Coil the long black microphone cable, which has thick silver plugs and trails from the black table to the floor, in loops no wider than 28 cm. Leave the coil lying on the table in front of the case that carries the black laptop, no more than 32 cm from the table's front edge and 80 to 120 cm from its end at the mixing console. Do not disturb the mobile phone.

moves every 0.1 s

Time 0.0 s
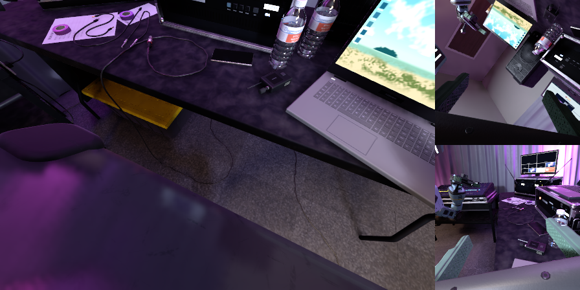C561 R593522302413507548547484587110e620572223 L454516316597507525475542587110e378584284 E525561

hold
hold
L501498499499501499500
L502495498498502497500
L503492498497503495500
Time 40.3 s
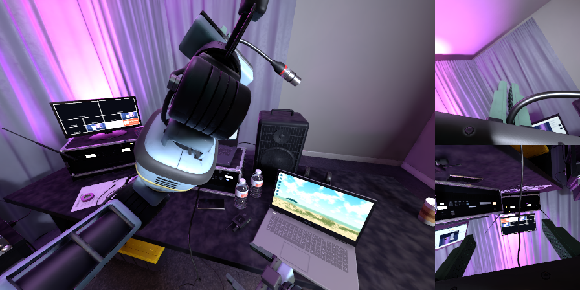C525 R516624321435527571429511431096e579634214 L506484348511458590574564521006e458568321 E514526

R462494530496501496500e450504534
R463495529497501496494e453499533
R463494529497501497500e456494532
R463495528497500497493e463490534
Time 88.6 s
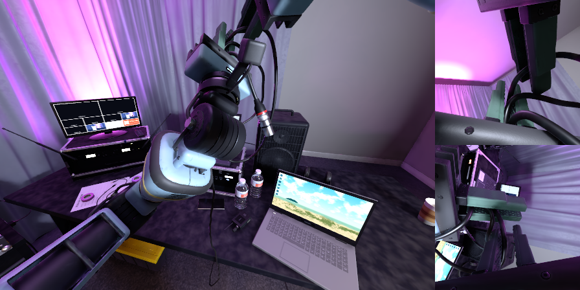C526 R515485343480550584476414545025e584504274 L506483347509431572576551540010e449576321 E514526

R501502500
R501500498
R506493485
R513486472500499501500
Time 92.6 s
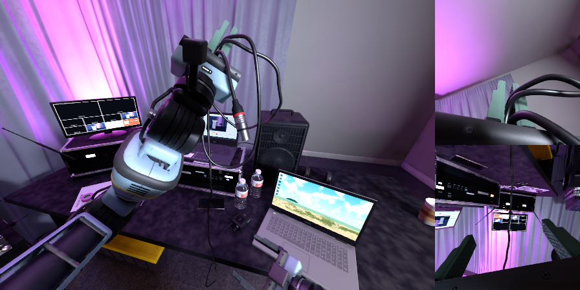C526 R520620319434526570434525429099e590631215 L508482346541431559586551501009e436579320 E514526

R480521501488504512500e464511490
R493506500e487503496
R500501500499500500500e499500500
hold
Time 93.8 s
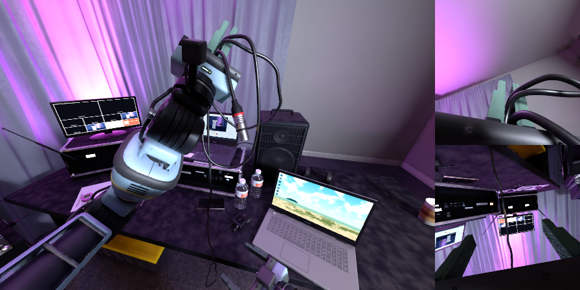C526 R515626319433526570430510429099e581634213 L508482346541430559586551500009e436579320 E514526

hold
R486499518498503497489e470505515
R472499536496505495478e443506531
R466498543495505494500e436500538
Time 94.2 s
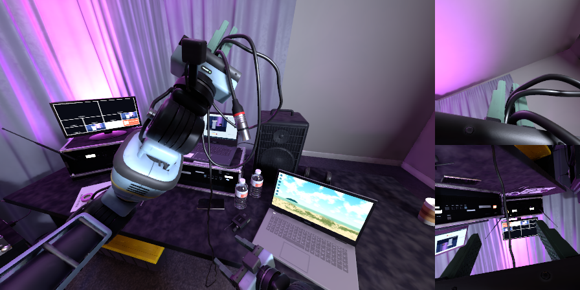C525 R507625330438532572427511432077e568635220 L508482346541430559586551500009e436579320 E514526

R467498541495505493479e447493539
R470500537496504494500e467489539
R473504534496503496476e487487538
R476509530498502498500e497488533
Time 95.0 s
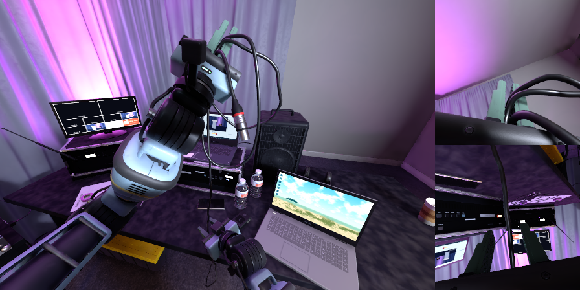C526 R491629351445541573424513436039e552628244 L508482346541430559586551500009e436579321 E514526

R500500500500500500461
hold
hold
hold
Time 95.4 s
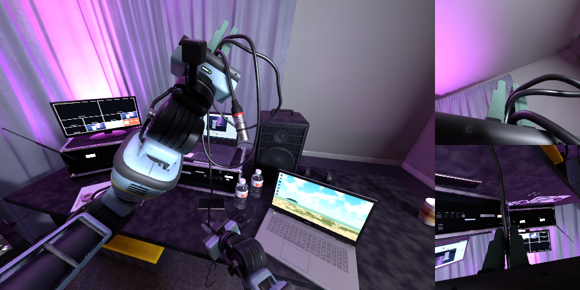C526 R491629351445541573424513436006e552628244 L508482346541430559586551500009e436579320 E514526

hold
hold
hold
hold
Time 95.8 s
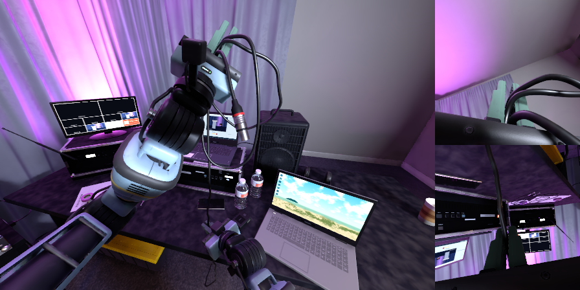C526 R491629351445541573424513436006e552628244 L508482346541430559586551500009e436579320 E514526

hold
hold
R521493496508492488500e520501501
R543485493517484475500
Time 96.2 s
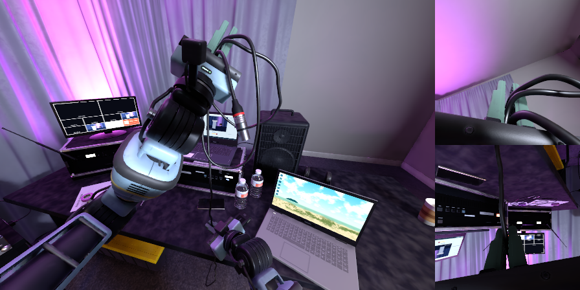C526 R497627350444542572432527432006e556628244 L508482346541430559586551500009e437579321 E514526

R552481493520481471500
R551481493519481471500
R548479494518480471500e569476514
R544476495517480472500e565469515
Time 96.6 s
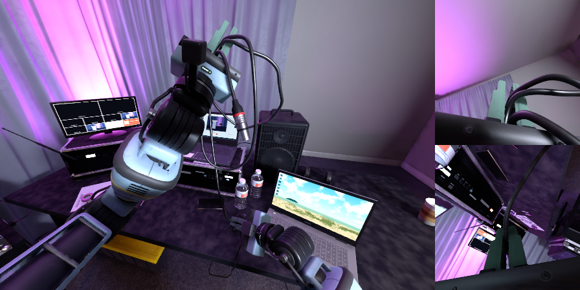C526 R519618347444547568474568431006e585622249 L508482346541430559586551500009e436579320 E514526

R541469498515480473500e557463517
R538463500514480475500e547458520
R535460502512480475500
R534460502511481475500
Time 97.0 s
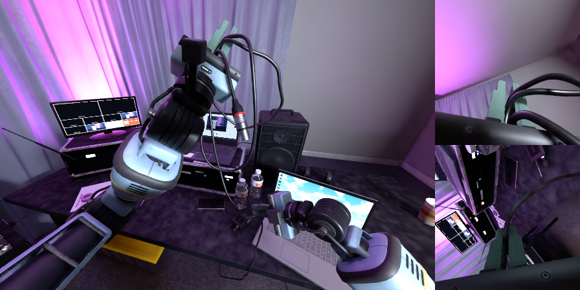C526 R535602347444556561523581446006e606605256 L508482346541430559586551500009e436579320 E514526

R534459503511481476500
R534459503512480476500
R533458502513480477500
R530457502513481478500
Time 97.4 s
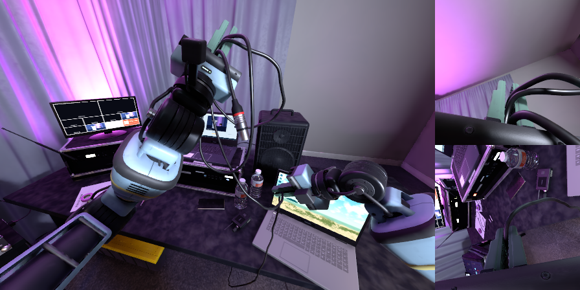C526 R550584348449565556563573473006e617586262 L508482346541430559586551500009e436579320 E514526

R525454502515481480500
R521451502517480481500e512462504
R518449501517479482500
R518448501517479483500
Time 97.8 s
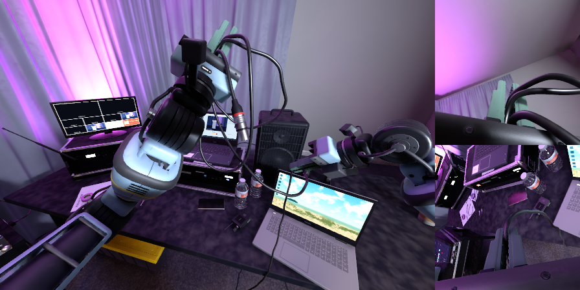C526 R559562349451566557584553512006e622570264 L508482346541430559586551500009e436579321 E514526

R517450501517479484500
R516449503518479483500
R511450509519480483500
R505451516520480482500
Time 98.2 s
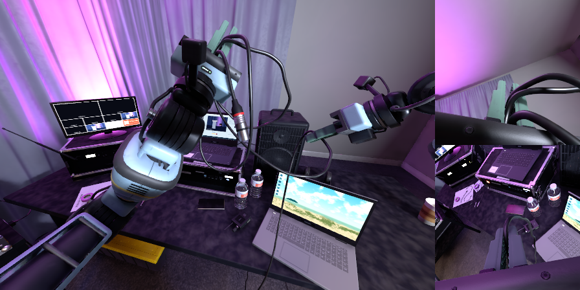C525 R565540352449563558584522549006e621557267 L508482346541430559586551500009e436579321 E514526

R500453522521481482500
R497452526522481482500
R495453528522481482500
R492453527522481482500
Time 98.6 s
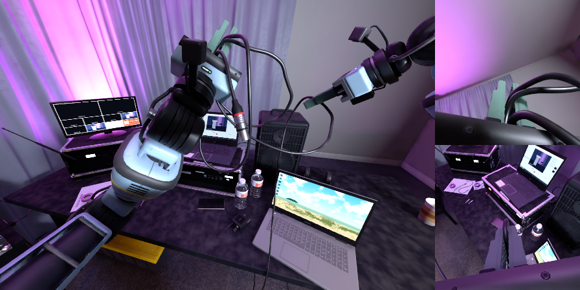C526 R564519363448559562566481572006e611542275 L508482346541430559586551500009e436579320 E514526

R485455524522482482500
R478456519522483483500
R471457514521484483500
R467458511520485483500
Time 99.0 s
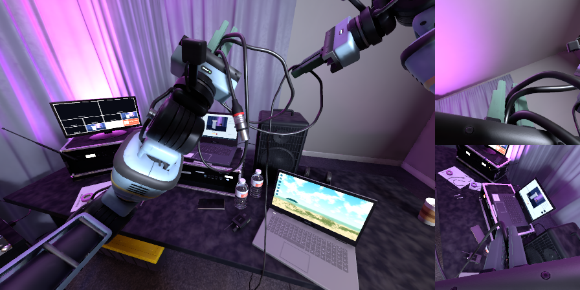C526 R553499370447553566536444574006e597527280 L508482346541430559586551500009e436579320 E514526

R466459509520485483500
R465461508520486484500 L500500500499499500500
R463466503518489484500 L499500500499494500500
R460471496517492484500 L498499501500488500500e509495502
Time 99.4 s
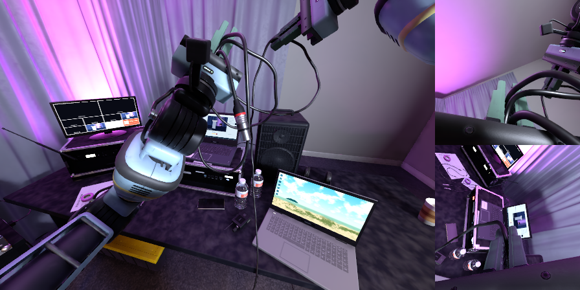C526 R537483373446548570505420559006e579512280 L508482346537431562586551506009e437579320 E514526

R458475489516494484500 L498499501500485500500
R456480484514497485500 L498500501499484500500
R455482482514498485500 L497500501500483500500
R456483482514498485500 L497499501500483500500
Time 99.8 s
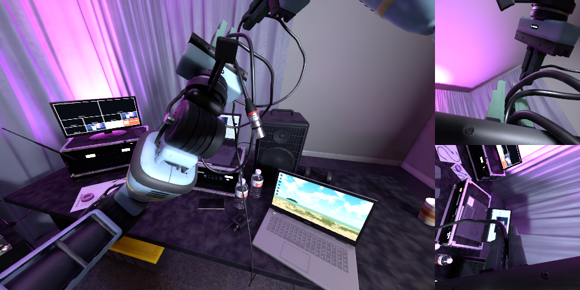C526 R518474366454544577482410540006e571507278 L506482346521431569582551526009e443577321 E514526

R472489488508499491500 L497500501500484500500
R490496496503499497500 L498500501500485500500
L500500501500490500500
hold
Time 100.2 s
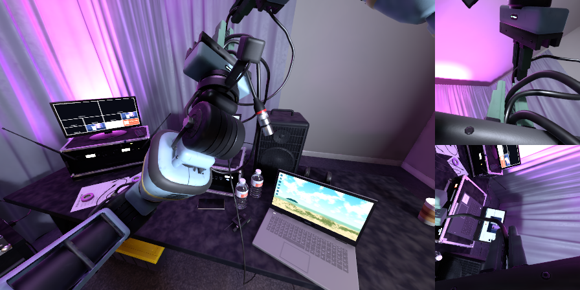C526 R513472364455542579476409535006e568505277 L506482347509431572576551540009e449576321 E514526

hold
hold
hold
R501500500
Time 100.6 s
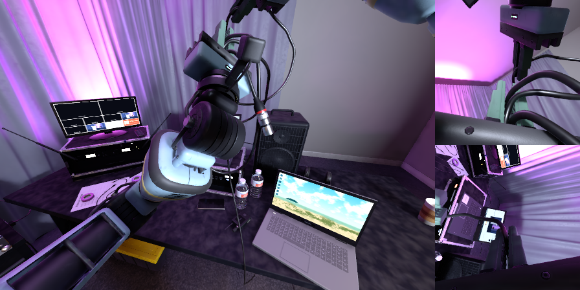C525 R513472364455542579476409535006e568505277 L506482347509431572576551540009e449576321 E514526

L501501501
hold
L500500501
hold
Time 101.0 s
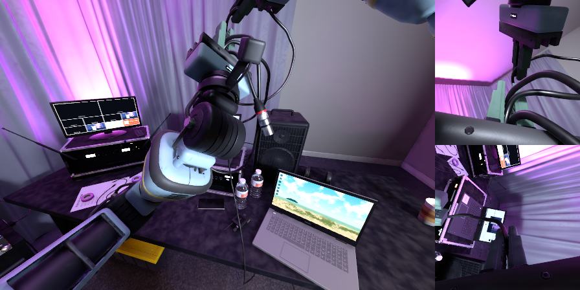C526 R513472364455542579476409535006e569505277 L506482347509431572576551540009e449576321 E514526

hold
hold
hold
hold
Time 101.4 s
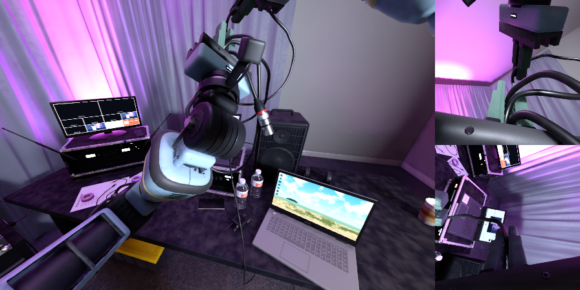C526 R513472364455542579476409535006e568505277 L506482347509431572576551540009e449576321 E514526

hold
hold
hold
hold
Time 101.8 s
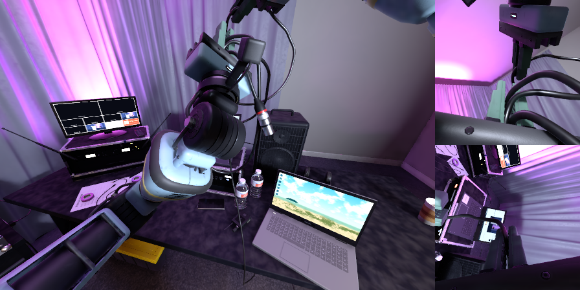C526 R513472364455542579476409535006e568505277 L506482347509431572576551540009e449576321 E514526

hold
hold
hold
hold
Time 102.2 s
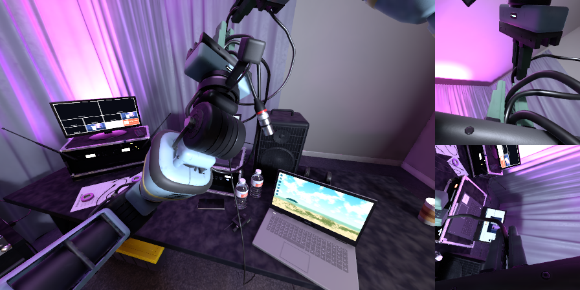C526 R513472364455542579476409535006e568505277 L506482347509431572576551540009e449576321 E514526

hold
hold
R499499488
R498499478 L500499500500499500540
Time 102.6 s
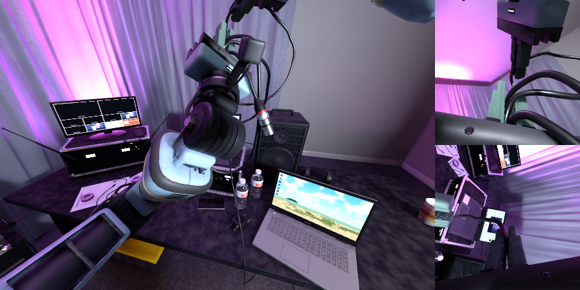C526 R512472361455542579476409535006e570505277 L506483347509431572576551540009e450576321 E514526

R499500480 L500499499500499500540
R499501487499500500500 L500500499500500500540
R497500482 L500500500500500500531
R497500473
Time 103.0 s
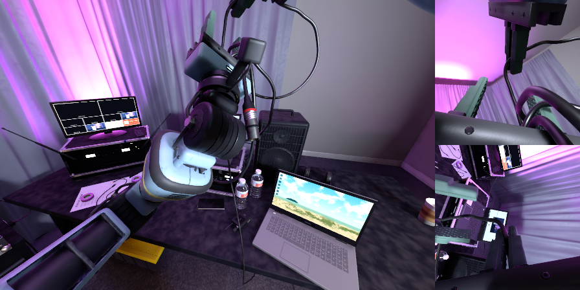C526 R511472352456542579476409535006e576506276 L506482347509431572576551540062e450576321 E514526

R498500468501500500500e517504499
R499502470502499500500
R501510481506498501500
R503518491512497502500 L499500501
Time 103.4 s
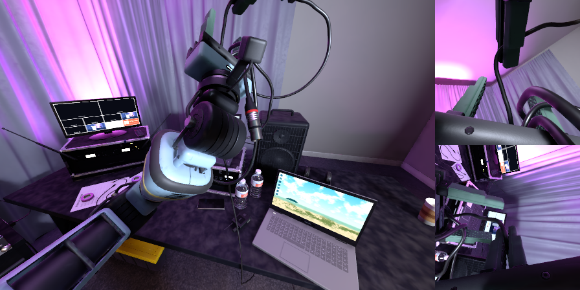C525 R511475342454536581477407528006e585509277 L506482347509431571576551541062e450576321 E514526

R505524497515496502500
R505522497514496502500
R502513497509497501500
R500504498
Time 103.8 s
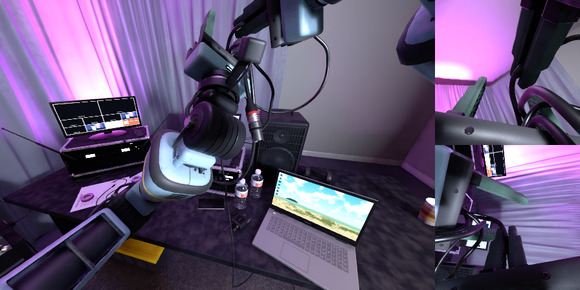C526 R512483341449521584477403510006e596521278 L506482347509431571576551541062e449576321 E514526

hold
L500500500500500500460
L501500501500500500460
L500500501500500500460
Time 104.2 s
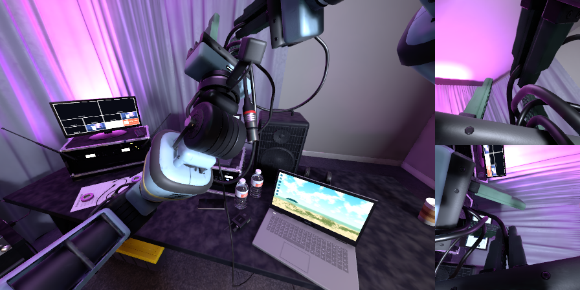C526 R513483341449521583477403511006e597522278 L506482347509431571576551540037e449576321 E514526

L499499500500500499460
L499499499500500499470
hold
hold
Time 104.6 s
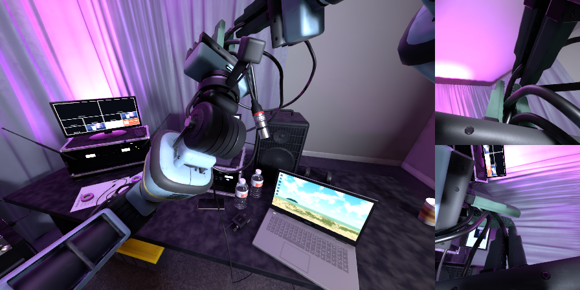C526 R513483341449521583477403511006e597522278 L506482347508430571576550541012e450576321 E514526

hold
hold
hold
hold
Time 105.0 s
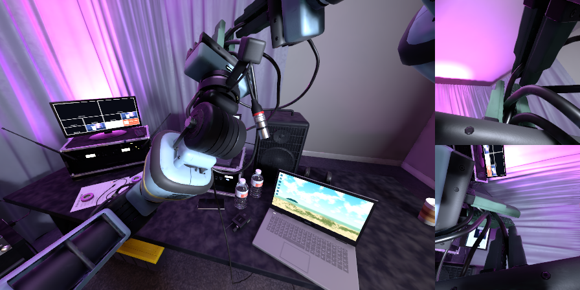C526 R513483341449521583477403511006e597522278 L506482347508430571576550541012e450576321 E514526

hold
hold
hold
hold
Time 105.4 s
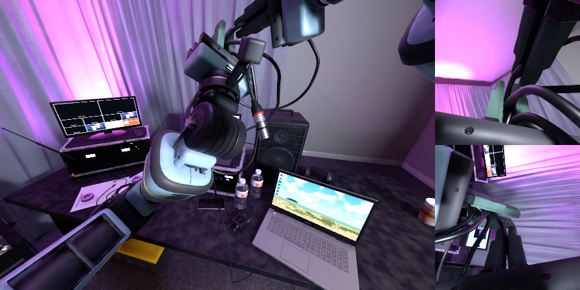C526 R513483341449521583477403511006e597522278 L506482347508430571576550541012e450576321 E514526

hold
hold
hold
hold
hold
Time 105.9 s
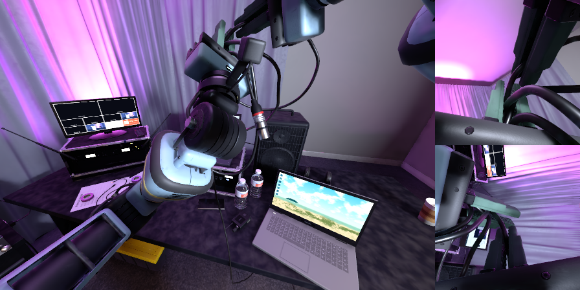C526 R513483341449521583477403511006e597522278 L506482347508430571576550541012e450576321 E514526

R499501500500500500525
hold
hold
hold
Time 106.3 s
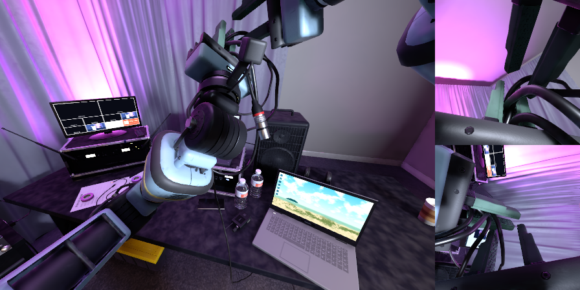C526 R512483341449521583477403511031e597522278 L506482347508430571576551541011e450576321 E514526

hold
R508497489
R520494475
R530494467497500504500
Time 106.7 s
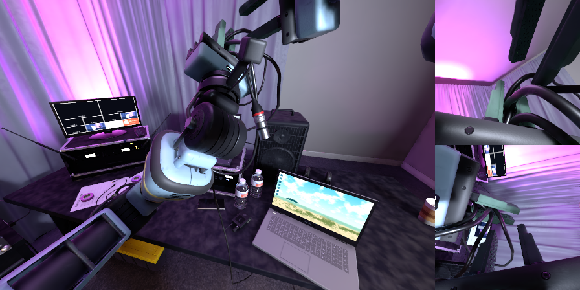C526 R517482336449521584477403511031e601521276 L506482347508430571576551541011e450576320 E514526

R535498468493500509500
R539504472488499514500
R544509476484499519503
R547511477481499522500
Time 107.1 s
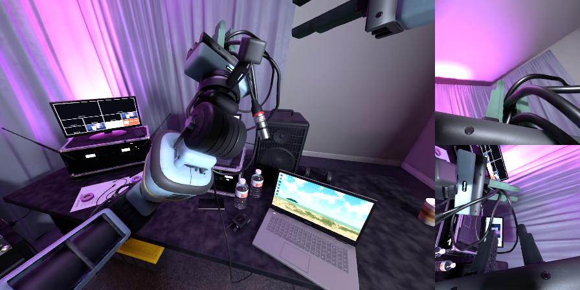C526 R533483323444523580498404526031e615528268 L506482347508430571576551541011e450576321 E514526

R547512477480499523500
R541519482480501524500
R534529490478503526500
R527539497476504528500
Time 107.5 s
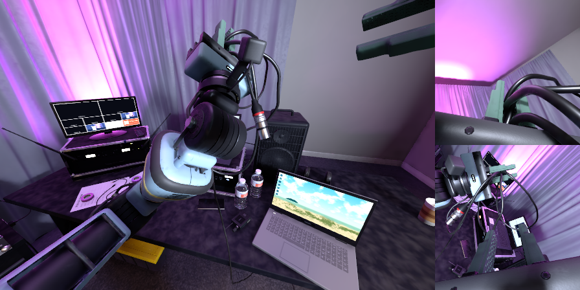C525 R551492315436524573532422553034e628542259 L506482347508430571576551541011e450576321 E514526

R522546502475506529500 L500500501
R520549504475507530500
R520550504475507530500
R520550505475507529500 L500499500499503500500e495497501
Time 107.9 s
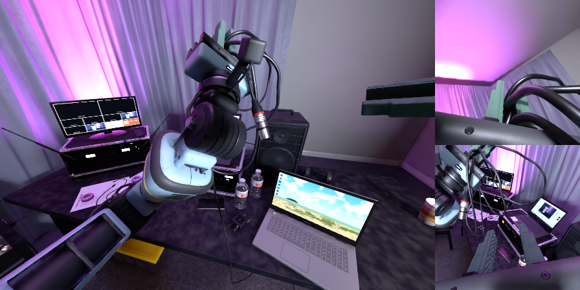C526 R561513316433520571565469570034e636561245 L506482347508430571576551541011e450576321 E514526

R519549505474507529503 L501499500499508500500
R514549504473508530500 L502499499500510500500
R508549503473509530506 L502500499500511500500
R499548502472509530500 L501500499500511500500
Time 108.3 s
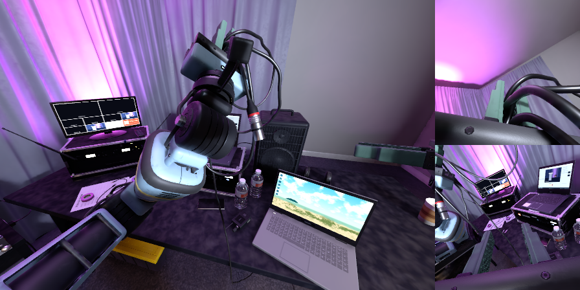C526 R568535318433518572573529561043e640574229 L507482347518431570581551530011e446577321 E514526

R490548501471509530506 L501500500500511501500
R485548500470509530500 L501500500500511500500
R484548500470510530507 L501499499500511500500
R484548500470510530500 L502499499500511500500
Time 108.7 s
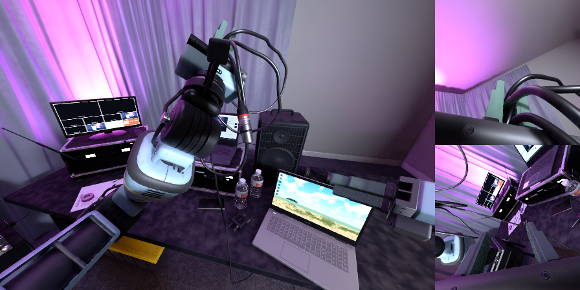C526 R562556318435519573554580527056e639581222 L507482346529431566584551516011e441578321 E514526

R484548500470510530507 L502500499500511500500
R484548500469509530500 L502500499500511500500
R483547499469509530507 L502500499500510500500
R481546500471510529500 L501499499500507500500
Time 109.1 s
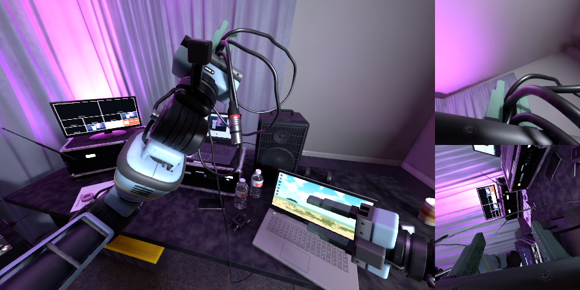C526 R555578318435523573511597480070e633595220 L508483346539430560586551503011e437579320 E514526

R477545500472510528507
R471542501475508526500
R466541501477508524508e458543499
R464540502477508523500
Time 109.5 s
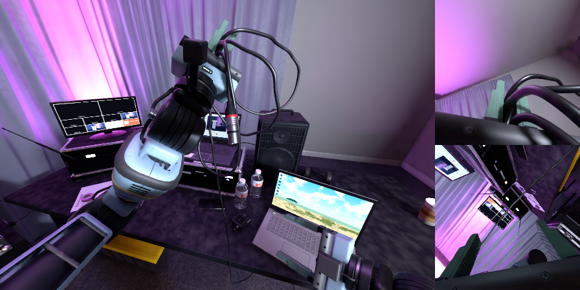C526 R542597318435524572469579446085e616614219 L508482346540430559586551501011e437579320 E514526

R463539502478507523507
R463539501478507523500
R463539501478507523508e448528489
R463539502478507522500e449522488
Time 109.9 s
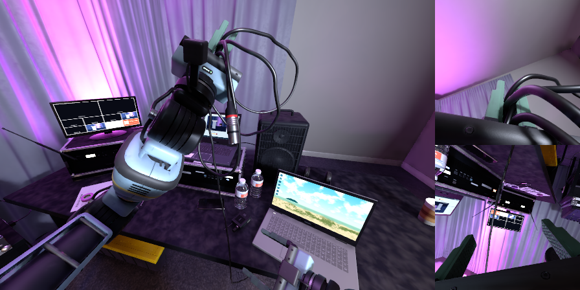C526 R525614319434525571441540430100e593629216 L508482346540430559586551501011e437579321 E514526

R463539502478507522500e449517488
R474527501485505516500e464510490
R490511499494502506500e485504495
Re498501499
